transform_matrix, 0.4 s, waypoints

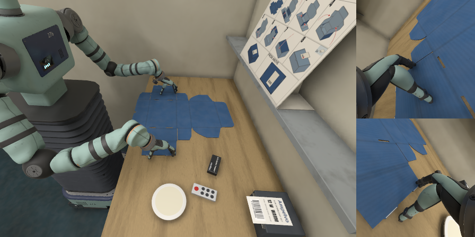R 517 -204 814, -3 -2 -100, 95 30 -4, 81, tips 12 -10 103, 18 89 104, 3 89 106. L 513 273 815, -4 -1 -100, -95 -31 4, 81, tips 13 11 103, 18 -87 105, 2 -91 105. Base. Camera 582 -599 1405, 0 73 -68, 100 3 3
right matrix: -0.298 0.954 -0.032 0.517 0.955 0.298 -0.016 -0.204 -0.005 -0.035 -0.999 0.814; gripper: 0.081; thumb: 0.012 -0.010 0.103; index: 0.018 0.089 0.104; middle: 0.003 0.089 0.106
left matrix: 0.309 -0.950 -0.041 0.513 -0.951 -0.309 -0.010 0.273 -0.003 0.042 -0.999 0.815; gripper: 0.081; thumb: 0.013 0.011 0.103; index: 0.018 -0.087 0.105; middle: 0.002 -0.091 0.105
base: 0.000 0.000 0.000

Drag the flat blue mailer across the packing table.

right matrix: -0.288 0.956 -0.053 0.485 0.957 0.288 -0.015 -0.237 0.001 -0.055 -0.998 0.811; middle: 0.004 0.088 0.106
left matrix: 0.293 -0.955 -0.050 0.486 -0.956 -0.293 -0.019 0.238 0.003 0.053 -0.999 0.812; thumb: 0.013 0.010 0.103; index: 0.018 -0.091 0.104; middle: 0.006 -0.082 0.106
